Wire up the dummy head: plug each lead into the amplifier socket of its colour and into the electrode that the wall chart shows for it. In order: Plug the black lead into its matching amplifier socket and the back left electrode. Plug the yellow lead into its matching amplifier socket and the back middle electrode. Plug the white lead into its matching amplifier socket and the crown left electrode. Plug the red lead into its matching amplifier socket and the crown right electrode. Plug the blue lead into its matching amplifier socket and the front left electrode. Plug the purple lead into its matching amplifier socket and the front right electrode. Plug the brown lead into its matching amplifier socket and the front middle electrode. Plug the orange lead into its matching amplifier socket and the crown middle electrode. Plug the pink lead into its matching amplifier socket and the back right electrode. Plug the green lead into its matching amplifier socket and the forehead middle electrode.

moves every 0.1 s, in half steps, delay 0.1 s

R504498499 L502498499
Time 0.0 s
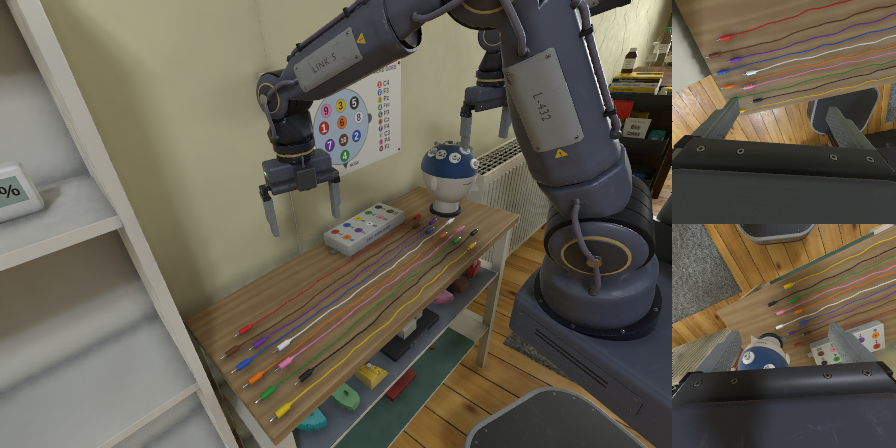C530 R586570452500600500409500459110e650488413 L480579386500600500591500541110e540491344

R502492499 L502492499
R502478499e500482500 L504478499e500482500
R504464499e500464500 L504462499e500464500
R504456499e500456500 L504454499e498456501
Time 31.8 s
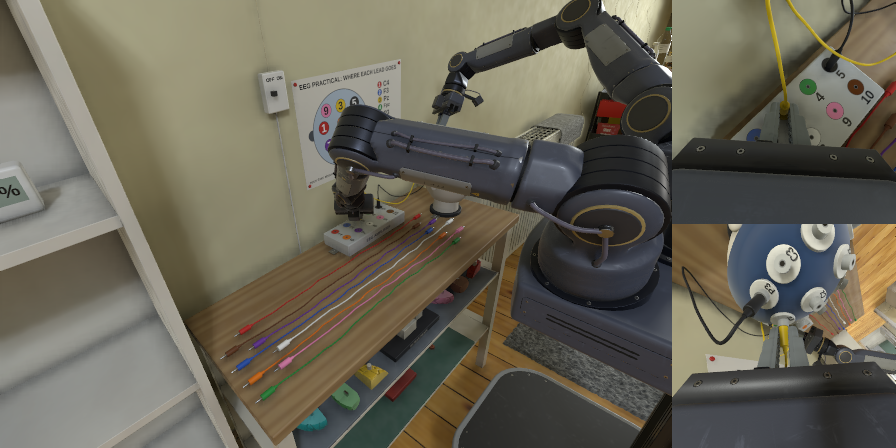C530 R574584516459581458516461409010e651512487 L507632486509574567599500488010e509541384

hold
hold
R501496498500500500510 L501498498499500502510
R501496498500500500508 L501498498500500500508
L501498498500500500500
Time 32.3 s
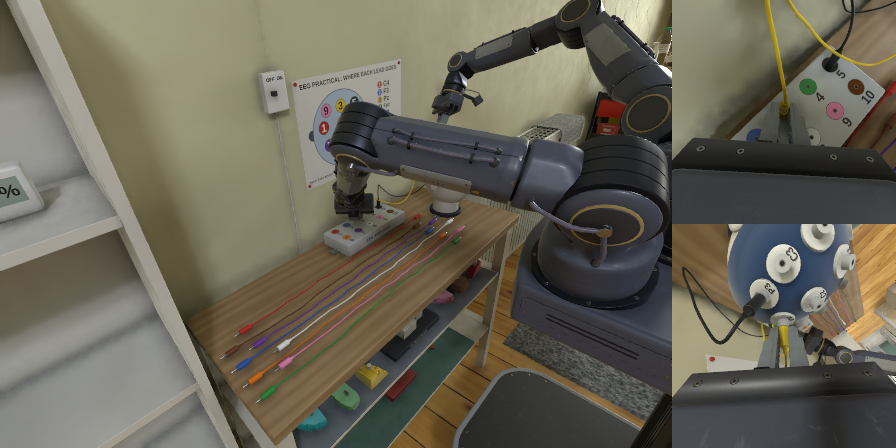C530 R574584516459581458516461409010e650512487 L507632486508574566599500488010e509540385

hold
hold
L500498497
R501494498 L500492494
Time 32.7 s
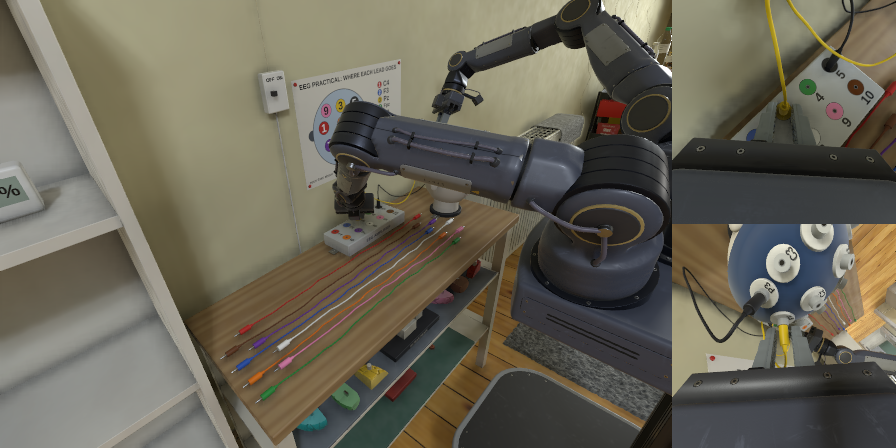C530 R574584516459581458516461409018e650512487 L507632486508574566599500488018e509540385

R505484504 L499482489
R508468509 L497470479
R511452512503498497500 L495454466497502500500
R510442504505496494500 L493446454492504503500
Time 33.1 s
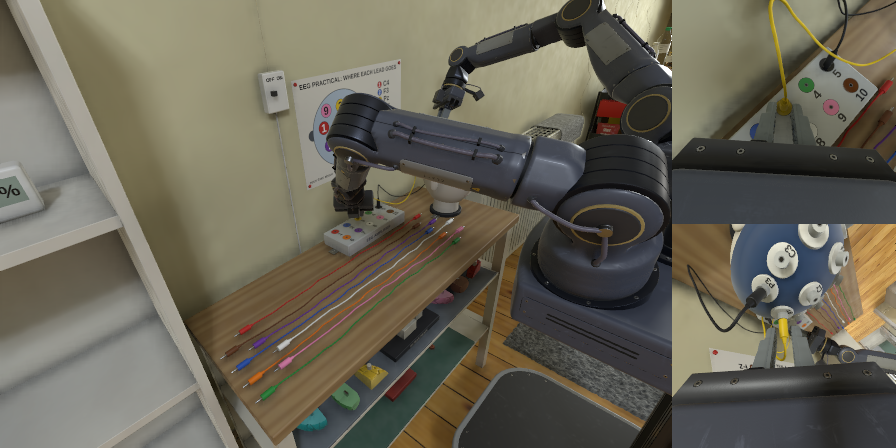C530 R575579517459581458516461409018e651511486 L506627483508575566599500488018e509537383

R508442491509492489500 L489450445485506508500
R502448473513488485500 L484460439478508513500
R498456451517486480500 L480470432471510515500
R493464432518484479500 L475478425468512515500e522448493
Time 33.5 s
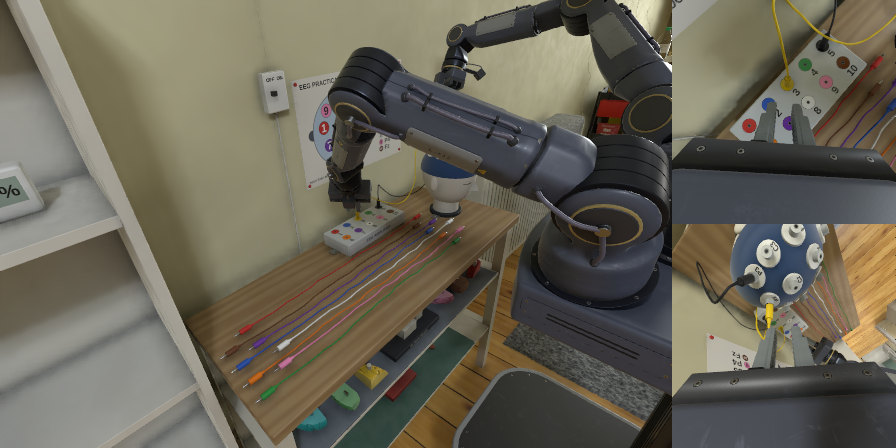C530 R576568514470588463519467407018e649504482 L503617470505583555598505482018e511522378

R489472421520484477500 L473484421468512515500e519458490
R487486414520484477500 L470490418467512516500e521462494
R486500413520486477500 L472492417467512516500
R487516414520484477500 L472494417467512516500
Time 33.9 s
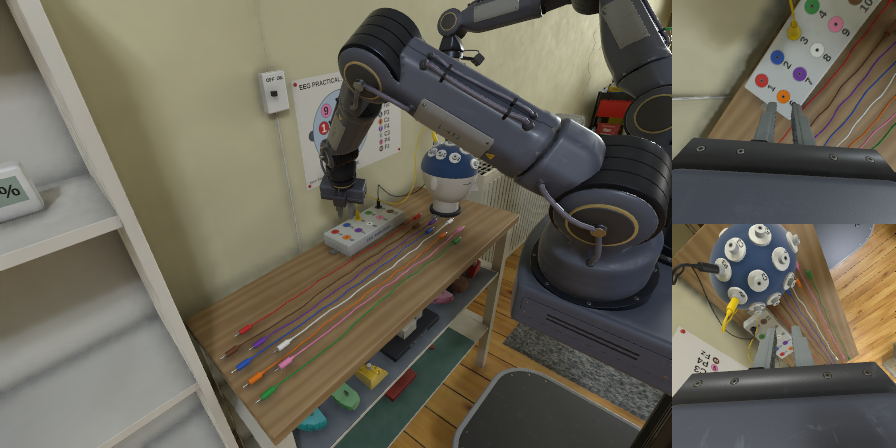C530 R573563497489596474525477406018e645493472 L497614453499594534595511471018e516511375

R489536421518484479500 L470498418467512516500
R491552428518484479500e461498487 L470502418467514516500
R491566431520484477500 L469506417467514516500
R493574432520484477500 L469508417467512516500
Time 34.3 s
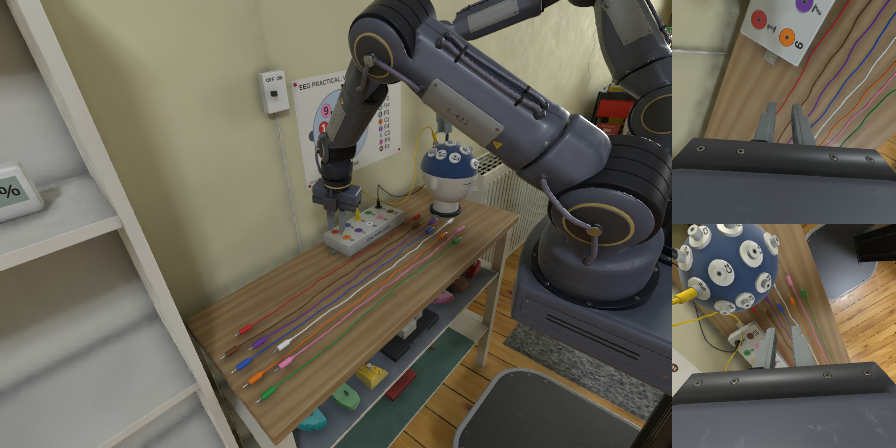C530 R570573481508599488534486407018e639489466 L490614436489599511590514459018e520505375

R493574435520484477500 L470510418467512516500
R493578435521482476500 L470510418467512516500
R492580440521482476500 L470512418469512518500
R495578448521482476500 L469514420469512518500
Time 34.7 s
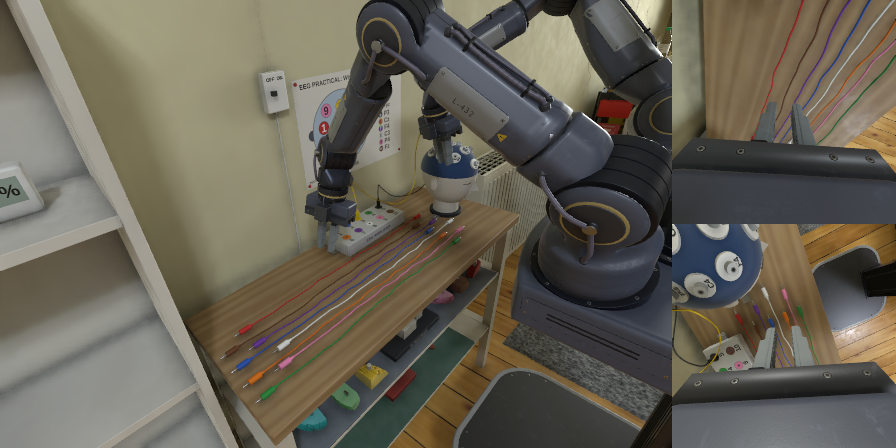C530 R569590467526596506543494410018e624492462 L484617418478597489584513448018e523503377

R497576458521482476500 L471516421467512516500
R501576474521482476500 L471518421467512516500
R504574495521482476500 L472518423467512516500
R510570519521484476500 L472520425469512518500
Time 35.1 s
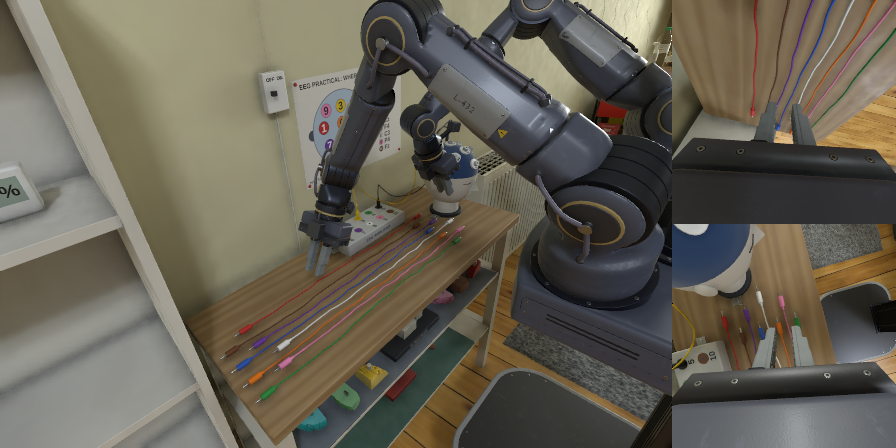C530 R568607460541588525555498416018e604502455 L477621401464588469578510438018e525504383

R514572539523482477500 L472522425469512518500
R516566551521484479500 L473524434470510516500
R518566558518484479500 L475526438471510515500
R518562555513488485500 L479530448480508511500
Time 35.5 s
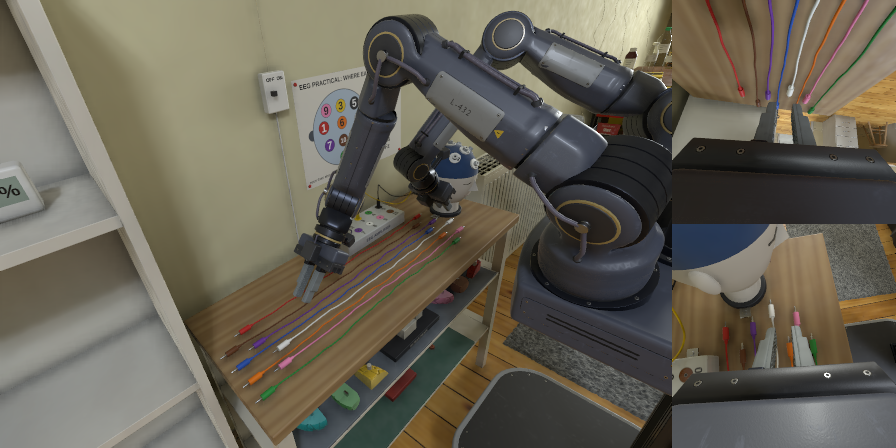C530 R570622469552574544564500423018e590516450 L470626385451574454571503430018e526511391

R519556543508492491500 L483534459486506507500
R515544529505496497500e489544512 L487532470492504503500
R510530516503498500500 L492524485497502503500
R506516505 L498514493
